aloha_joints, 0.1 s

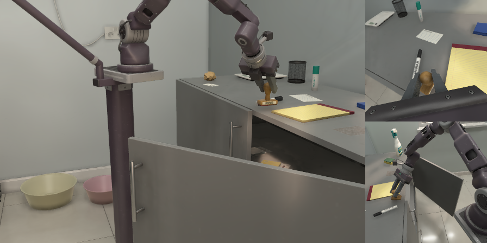R joints 6 58 48 96 11 33 -94, 468 297 932, -21 67 -71, 96 29 0, 30. Camera 1317 -717 1168, -77 59 -26, 61 79 -1
[0.110, 1.010, 0.831, 1.669, 0.192, 0.576, -1.641, 0.27]

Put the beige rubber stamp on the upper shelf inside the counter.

[0.187, 0.933, 0.855, 1.726, 0.228, 0.585, -1.630, 0.00]
